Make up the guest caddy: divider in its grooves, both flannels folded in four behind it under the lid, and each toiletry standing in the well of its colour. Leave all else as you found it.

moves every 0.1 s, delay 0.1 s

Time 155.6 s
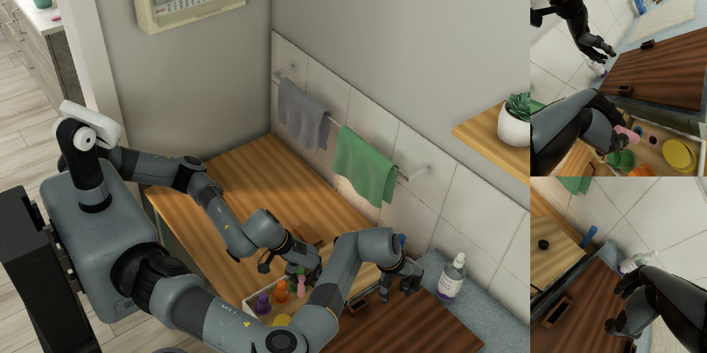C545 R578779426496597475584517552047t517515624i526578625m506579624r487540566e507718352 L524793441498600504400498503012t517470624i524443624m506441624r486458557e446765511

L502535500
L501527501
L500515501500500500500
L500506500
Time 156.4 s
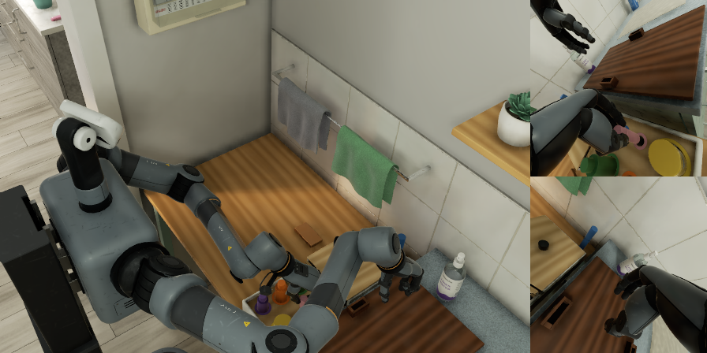C545 R578779426496597475584517552047t517515624i526578625m506579624r487540566e507718352 L525809439499600503400499504012t517470624i524443624m506442624r486458557e443770509

L502514500502500501500
L501516500e501500498
L500514500
L500512500
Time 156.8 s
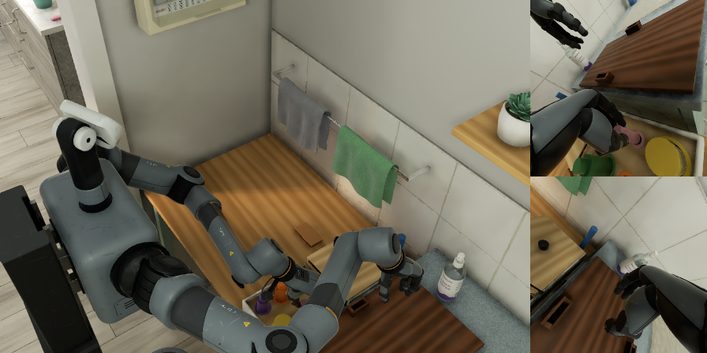C545 R578779426496597475584517552047t517515624i526578625m506579624r487540566e507718352 L526814439498600505400498504012t517470624i524443624m506442624r486458557e444770508

L500510500
L499506500
L499503500
L500501500
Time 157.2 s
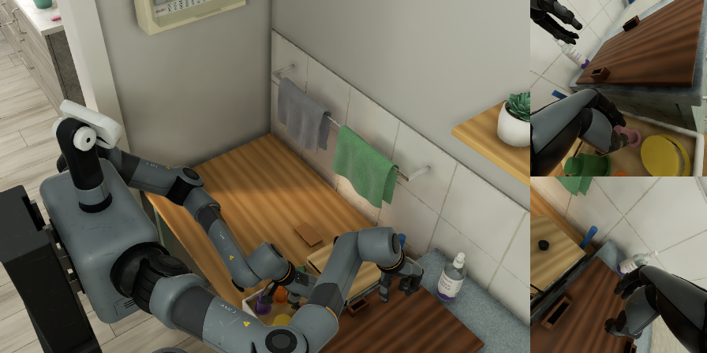C545 R578779426496597475584517552047t517515624i526578625m506579624r487540566e507718352 L526818439498600505400498504012t517470624i524443624m506442624r486458557e443771507

hold
hold
hold
L500505500
L500511500
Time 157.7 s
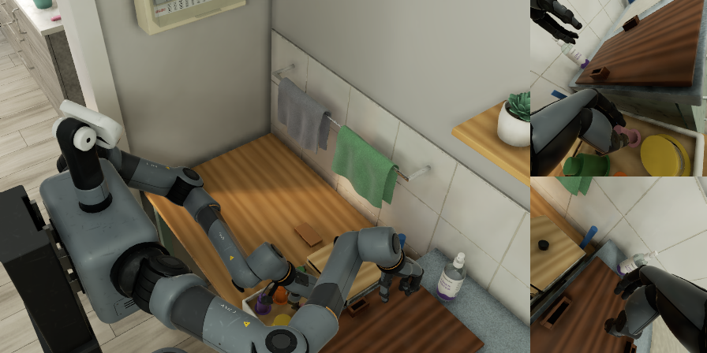C545 R578779426496597475584517552047t517515624i526578625m506579624r487540566e507718352 L526818439498600505400498504012t517470624i524443624m506442624r486458557e443771507

L500512500
L500509500t501488496i500505498m500508496
L499506501t500496499i500502500m500503499
Lt500501500i500499500m500499500
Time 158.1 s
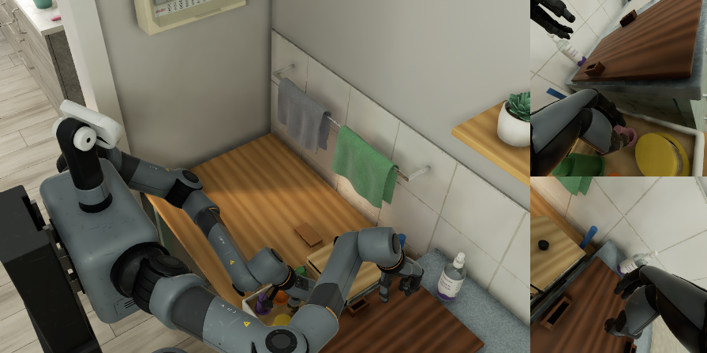C545 R578779426496597475584517552047t517515624i526578625m506579624r487540566e507718352 L526823438498600505400498504012t517471623i524443624m506442624r486458557e442772506

Lt500501500i500499500m500498500
Lt500501500i500498500m500498500
Lt500502500i500497500m500498500
L500500500t500505500i501492500m500493500r500501502
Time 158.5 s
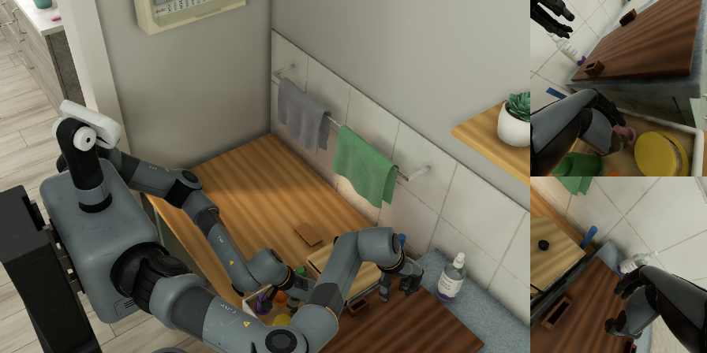C545 R578779426496597475584517552047t517515624i526578625m506579624r487540566e507718352 L526823439498600505400498504016t517473624i525441625m506439625r486458557e442773506

Lt500510500i501487500m500487500r500501505
Lt500507500i501488500m500489500r500502506
Lt500502500m500494500r500501506
Lr500501505
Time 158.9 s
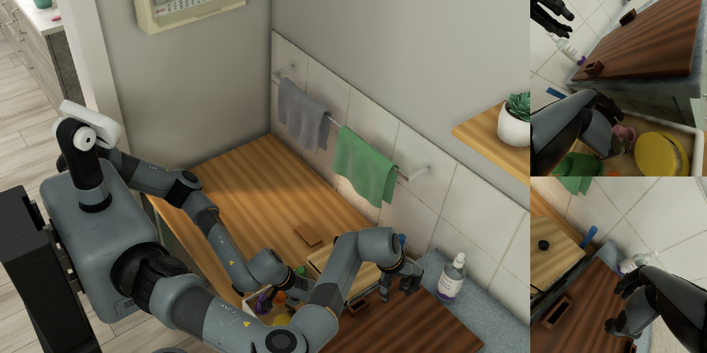C545 R578779426496597475584517552047t517515624i526578625m506579624r487540566e507718352 L526823439498600505400498504037t517481624i526428624m506427625r487460562e442773506

hold
R500500502i500501500 L500497500r500500502
R503501513502501500500 L500485501
R506503527505502500500 L499471503500499500500
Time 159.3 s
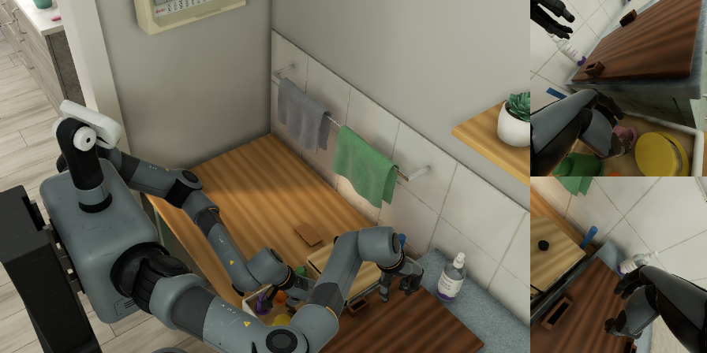C545 R578779427496597475584517552047t517515624i526579625m506579624r487540566e507718352 L526822439498600505400498504037t517480624i526426624m506426625r487460566e442773506

R509506540507502500500 L496462514499493500500e501492513
R512508548508503500500 L492460527499488500500e497494519
R514508552509503500500 L489461536499485500500e493497521
R514509552509503500500 L486464540498484500500e490499522
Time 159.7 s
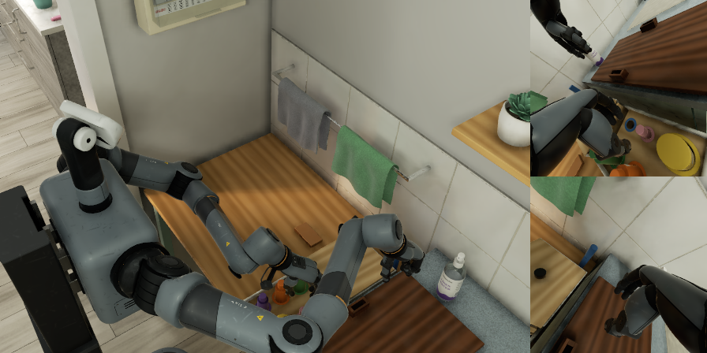C545 R583782445494599486586512550048t517515624i526579625m506579624r487540566e514725361 L523806446498600504400498492037t517480624i526426624m506426625r487460567e442770512

R515510551509504499500 L482472543498484500500
R516511550509504499500 L479481546499484500500
R517512549509504499500 L476489548499485500500
R516512546509503499500 L474495550499486500500e470506527
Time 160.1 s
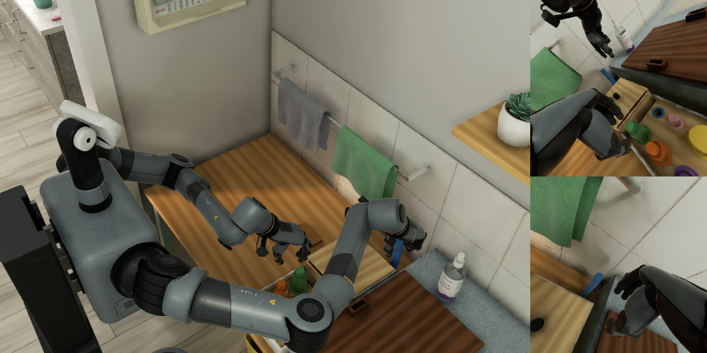C545 R589787468493600499588506547048t517515624i526579625m506579624r487540566e520734378 L515795465499600500405499469037t517480624i526426624m506426625r487460567e435771522

R513510537508502499500 L473498550499487501500e468505527
R510507525506502499500 L473499549499488501500e466505524
R505503511 L474500546500488500500e466504521
R502500503 L476499543500488500500e467502518
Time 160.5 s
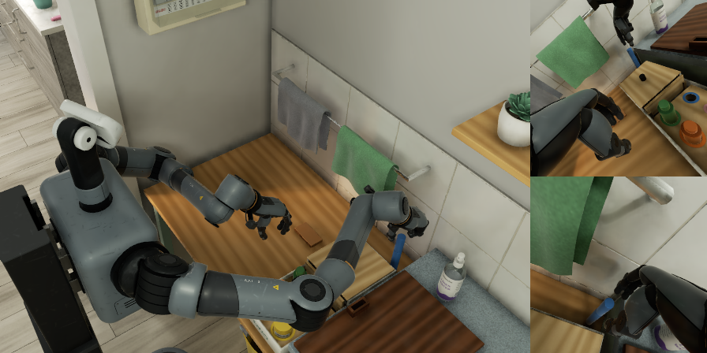C545 R594791483493599509590502544048t517515624i526579625m506579624r487540566e522739393 L504794486499600498412498452037t517480624i526426624m506426625r487460567e421774533

L482499533499491501500
L488500523500494501500
L494500512
L498500504500499500500
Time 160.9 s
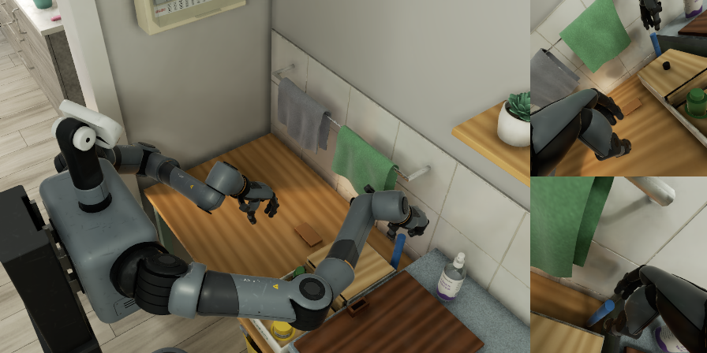C545 R594791483494599509590501544048t517515624i526579625m506579624r487540566e522740394 L497794499499600497419498442037t517480624i526426624m506426625r487460567e409775539

hold
hold
hold
R501510503
R503521507
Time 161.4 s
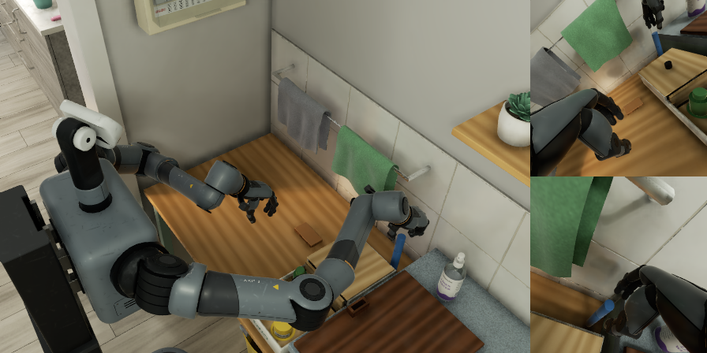C545 R594791483494599509590501544048t517515624i526579625m506579624r487540566e522740394 L496794499499600497419498442037t517480624i526426624m506426625r487460567e408775539

R503526507
R502524505
R501522502
R500518501
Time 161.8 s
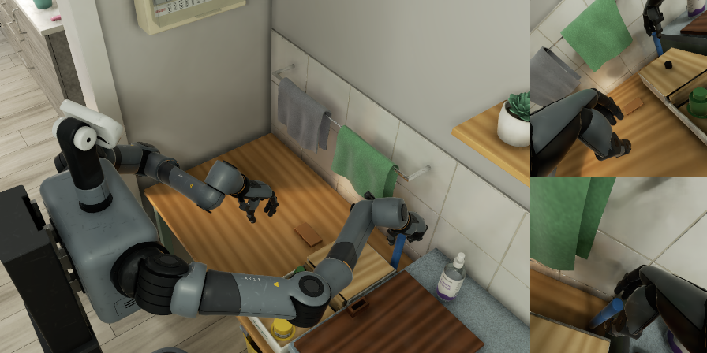C545 R596801486494599509590502544048t517515624i526579625m506579624r487540566e521744398 L497794499499600497419498442037t517480624i526426624m506426625r487460567e408775539

R500510500
hold
hold
Rt500503500i500497500m500498500
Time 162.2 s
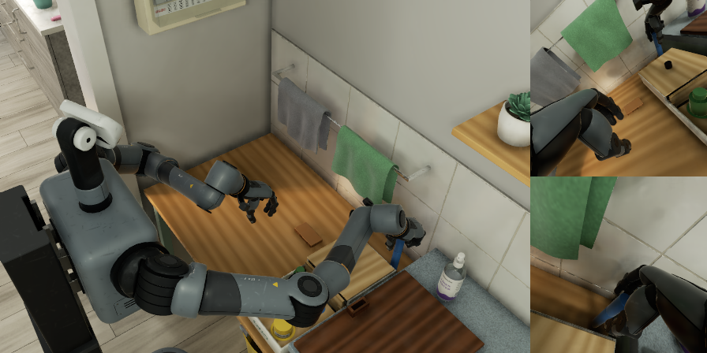C545 R596806486494599509590501544048t517515624i526579625m506579624r487540566e520746400 L497794499499600497419498442037t517480624i526426624m506426625r487460567e408775539

Rt500505500i500495500m500495500
Rt500505500i500495500
Rt500505500i499495500m500495500
Rt500504500i499494500m500495500
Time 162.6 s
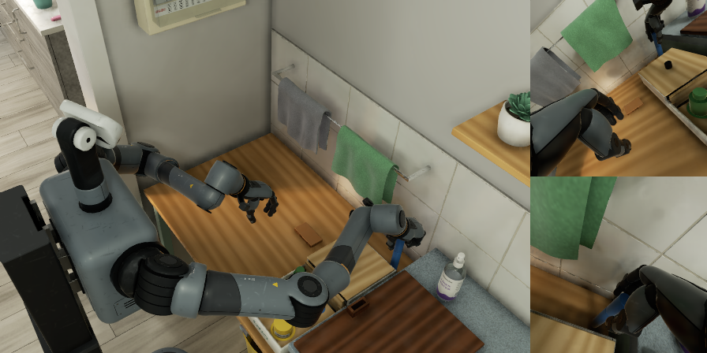C545 R596806486494599509590501544038t517520624i526574625m506574624r487540566e520746400 L497794499499600497419498442037t517480624i526426624m506426625r487460567e408775539

Rt500504500i499494500m500495500
Rt500504500i499494500m500495500
Rt500504500i499494500m500495500
Rt500505500i499494500m500495500
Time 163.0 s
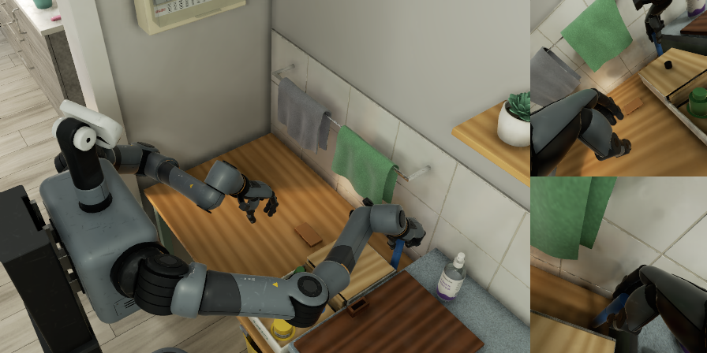C545 R596806486494599509590501544026t517524624i525567625m506568624r487540566e520746400 L497794499499600497419498442037t517480624i526426624m506426625r487460567e408775539

Rt500505500i499494500m500495500
Rt500505500i499494500m500495500
Rt500500499i500499499m500495500
Rt500503499i500497499m500499500
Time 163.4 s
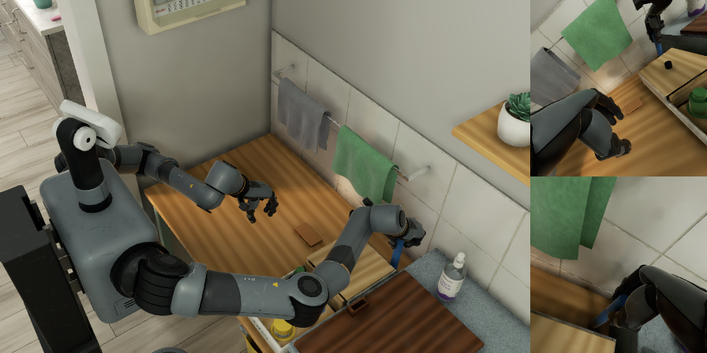C545 R596806486494599509590501544018t517527624i525562626m506562625r487540566e520746400 L496794499499600497419498442037t517480624i526426624m506426625r487460567e408775539

Rt501510497i500494498m500498498r500500499
Rt501517496i499492498m500496498r500500497
Rt501515497
R500498500i499492498m500495498r500500497
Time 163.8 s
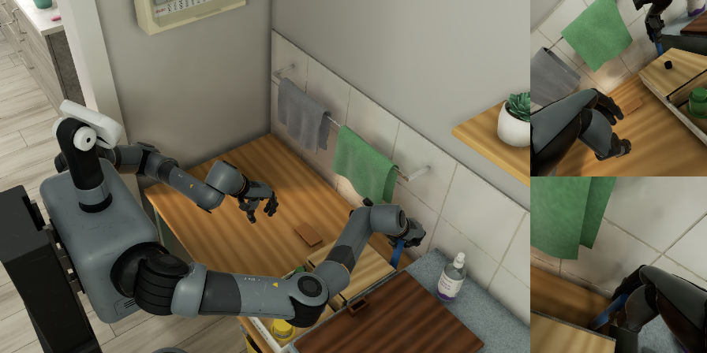C545 R596806486494599509590501544016t516529623i525561625m506562624r487540564e520746400 L497794499499600497419498442037t517480624i526426624m506426625r487460567e408775539

R500486500r500500497
R502472499i499491497r500500497e504485495
R505459497e505480496
R506450494t502513496r500500497e504478494
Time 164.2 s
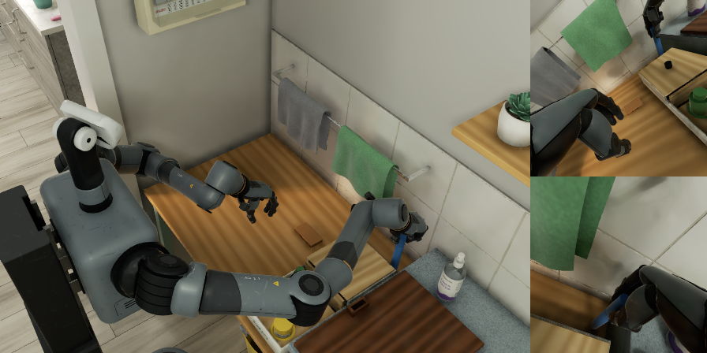C545 R596798485494599509590501544016t516529624i525561625m506562624r487540561e521743399 L497794499499600497419497442037t517480624i526426624m506426625r487460567e408775539

R497450487500499500500t503514496e503478481
R486456479500498500500r500501498e501480467
R473472471500497500500t503515496i499491497m500494497r500501498e496486454
R463485467500497500500t502516495i499490497m500493497e491490448
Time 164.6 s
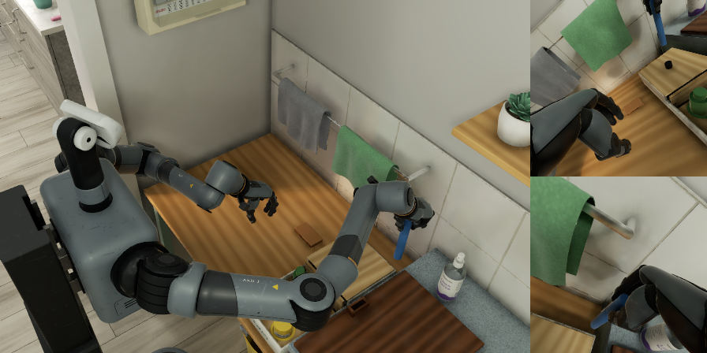C545 R593778479495599510589500546016t517529624i525561625m506562624r487541558e522734390 L497794499499600497419497442037t517480624i526426624m506426625r487460567e408775539

R457493466499497501500t502518495i499489497r500501499e487490449
R455496468499496501500r500502499e483485451
R453499471500495501500i499489496
R451501473500495502500m500493497
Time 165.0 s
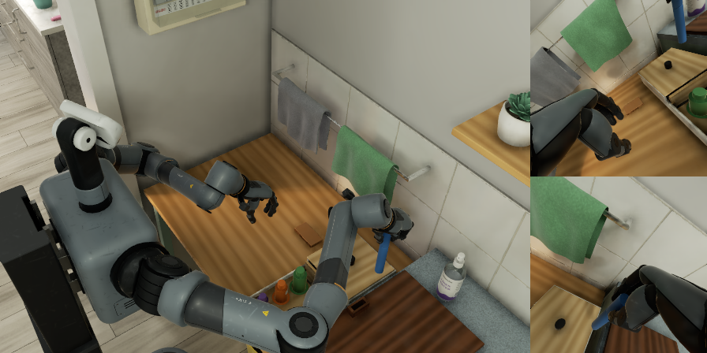C545 R575775464495599509586500550016t516529624i525561625m506562624r486543556e517729368 L497794499499600497419497442037t517480624i526426624m506426625r487460567e408775539

R450502476500495502500
R449504478499495501500
R448506480499495501500
R450509482500495501500
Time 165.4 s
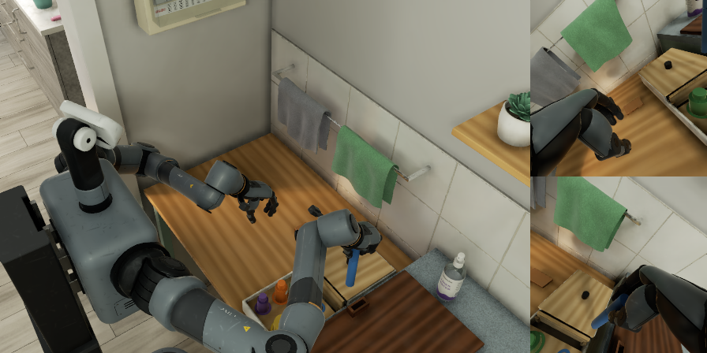C545 R554776454494599508583500556016t516529624i525561625m506562624r486543556e507721351 L497794499499600497419497442037t517480624i526426624m506426625r487460567e408775539

R459519486
R471529491500498501500
R483530496
R491525498
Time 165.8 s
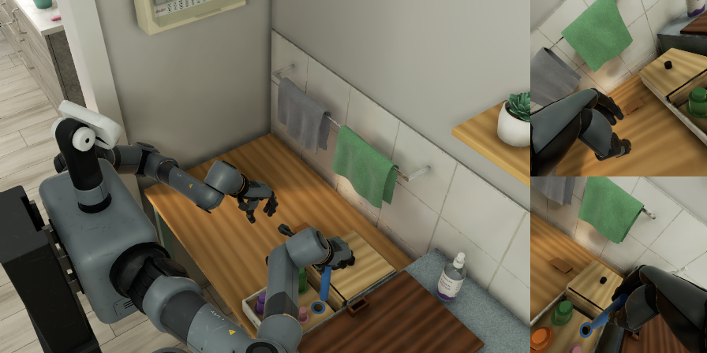C545 R538784448493599508580501560016t516529624i525561625m506562624r486543556e499715344 L496793499499600497419498442037t517480624i526426624m506426625r487460567e408775539

R496515500
R498506500
hold
hold
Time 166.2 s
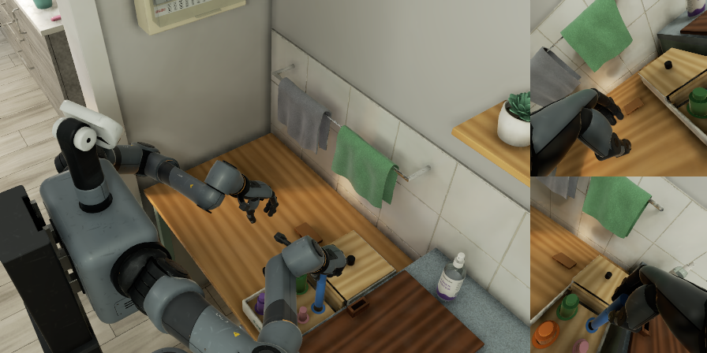C545 R536790448493599508580501560016t516529624i525561625m506562624r486543556e499718344 L496794499499600497419498442037t517480624i526426624m506426625r487460567e408775539

hold
R501507501
R501513502501500500500
R500515501
R500514500t504518494
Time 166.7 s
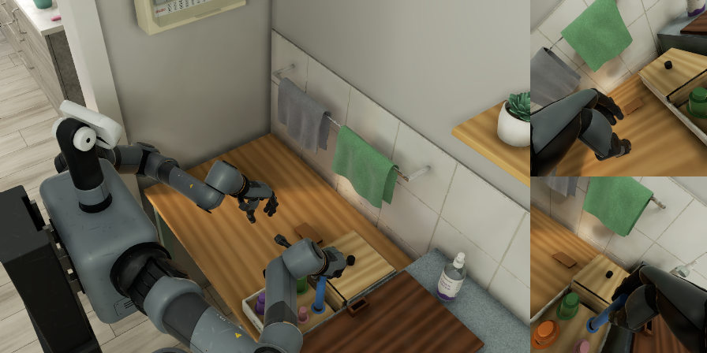C545 R537793449493599509580501560016t516529624i525561625m506562624r486543556e500720344 L496794499499600497419498442037t517480624i526426624m506426625r487460567e408775539

R499512500
R499511500
R500507500
hold
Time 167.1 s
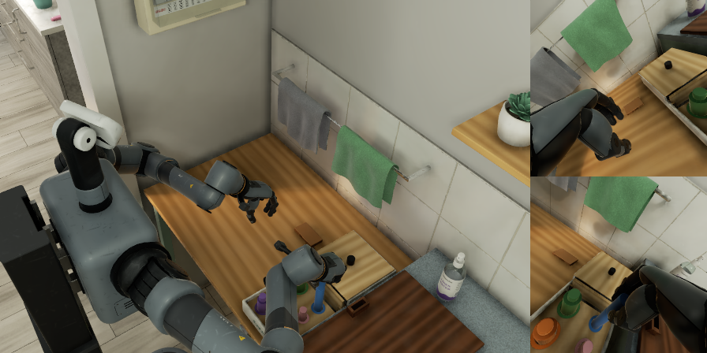C545 R536798448493599509580501560015t517529623i525561625m506562624r486543556e501724344 L497794499499600497419498442037t517480624i526426624m506426625r487460567e408775539

hold
hold
R500505500
R500511500t502517495
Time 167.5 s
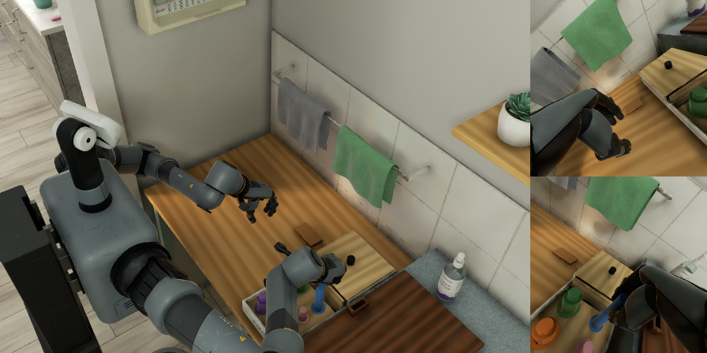C545 R537799449493599509580500560015t517530623i525561625m506562624r486543556e501724344 L496794499499600497419498442037t517480624i526426624m506426625r487460567e408775539

R500512500e502506501
R500511500t501513496i499491497m500495498e502504500
R499506500t501504499i500497499m500498499e501502500
Rt500499500i500501500m500501500
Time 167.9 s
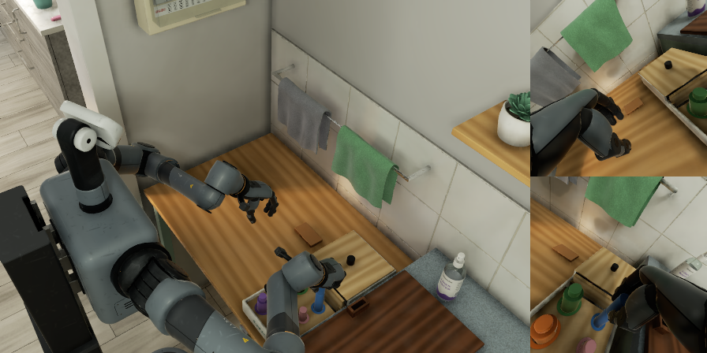C545 R537804449493599509580500560016t517529623i525561625m506562624r486543556e502727345 L497794499499600497419498442037t517480624i526426624m506426625r487460567e408775539

Ri500502500m500502500
R500501500500500500500t500499500i500502500m500502500
R501501500t500498500i500502500m500502500
Rt500495500i501507500m500506500r500499502
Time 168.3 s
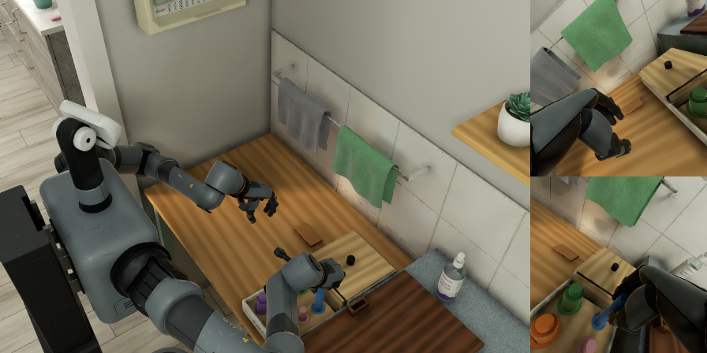C545 R536804449493599509580500560020t517527624i525564625m506564624r486543556e502727345 L497794499499600497419498442037t517480624i526426624m506426625r487460567e408775539

Rt500490500i501512500m500511501r500498505
Rt500493500r500497506
Rm500505500r500498506
Rr500499505
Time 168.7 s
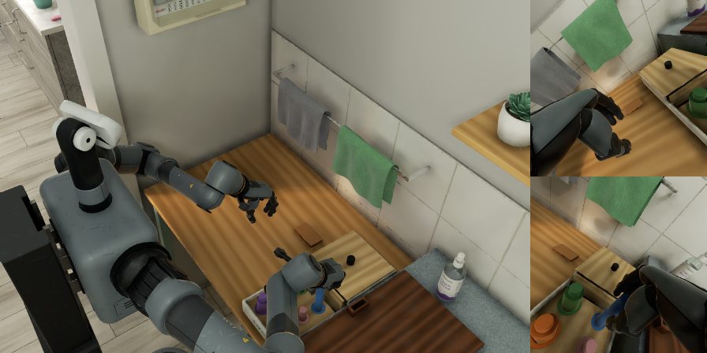C545 R537804449493599509580500560039t517519624i526575625m506574625r487540562e502727345 L496794499499600497419498442037t517480624i526426624m506426625r487460567e408775539

Rr500500504
R500497500i500499499
R500487500
R500475500
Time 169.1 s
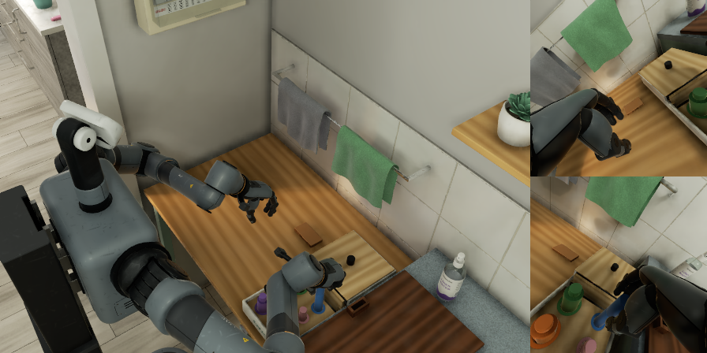C545 R537803448493599509580501560040t517518624i526575625m506575624r487540566e502727345 L497794499499600497419498442037t517480624i526426624m506426625r487460567e408775539

R503465499
R510459496
R523465492
R535473488
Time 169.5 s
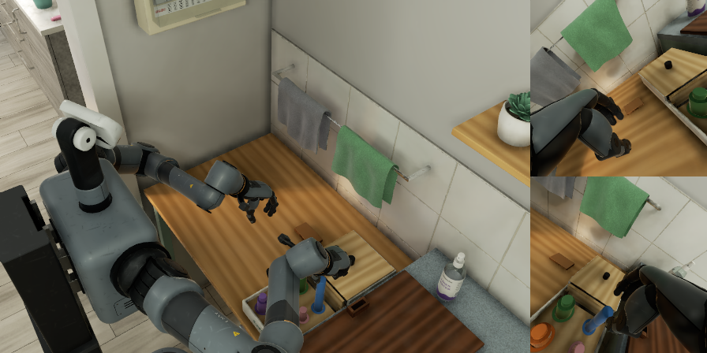C545 R540788447493599509580500560040t517518624i526575624m506575624r487540566e499717344 L496794499499600497419498442037t517480624i526426624m506426625r487460567e408775539

R540478487
R538480487
R529484490
R519489493
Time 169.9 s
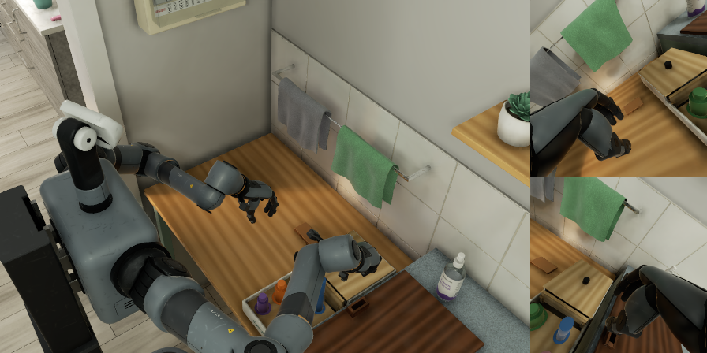C545 R556779442493599509580500560040t517518624i526575624m506575624r487540566e498713344 L497794499499600497419498442037t517480624i526426624m506426625r487460567e408775539

R510494496
R505498498
hold
R500500500
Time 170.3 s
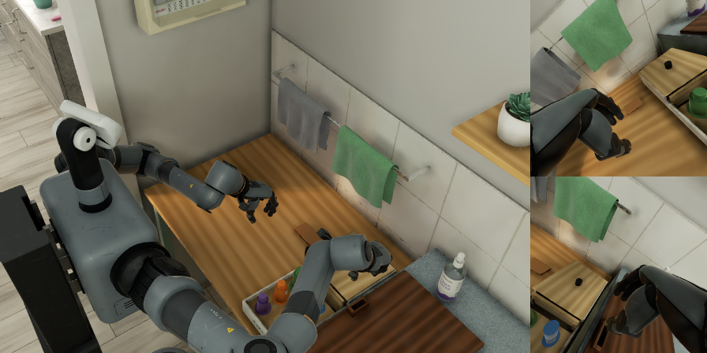C545 R560777441493599509580500560040t517518624i526575624m506575624r487540566e499713344 L496794499499600497419498442037t517480624i526426624m506426625r487460567e408775539

hold
hold
hold
hold
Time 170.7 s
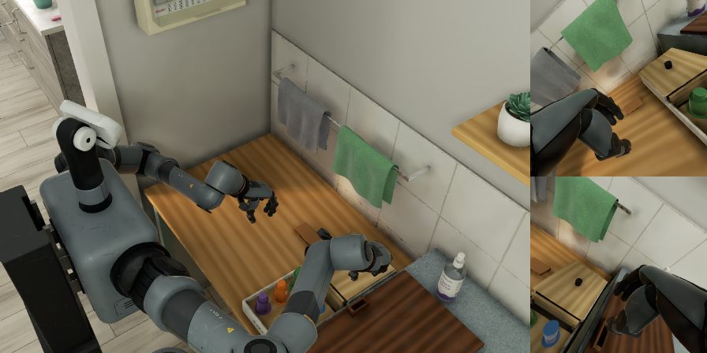C545 R560777441493599509580500560040t517518624i526575624m506575624r487540566e499713344 L496794499499600497419498442037t517480624i526426624m506426625r487460567e408775539

hold
hold
hold
hold
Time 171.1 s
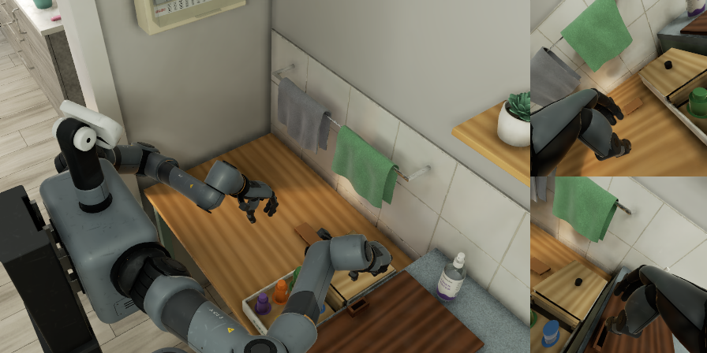C545 R560777441493599509580500560040t517518624i526575624m506575624r487540566e499713344 L497794499499600497419498442037t517480624i526426624m506426625r487460567e408775539

done
